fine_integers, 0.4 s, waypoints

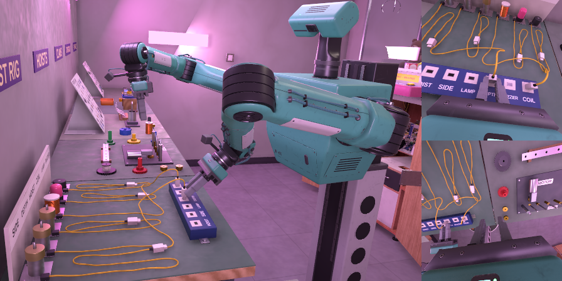R 543 -318 226, -14 3 -99, -12 -99 -1, 28. L 467 -43 56, 72 -9 -69, -12 -99 1, 16. Base. Camera 811 878 480, -39 -88 -26, -92 39 6
54278,-31816,22616,-31106,1849,2243,2824,46704,-4274,5614,28337,-1573,12075,1581,0,0,0

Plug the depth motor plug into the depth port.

54275,-31811,22572,-31108,1846,2244,2824,46656,-4291,3986,28414,-1733,11955,0,58,-24,0
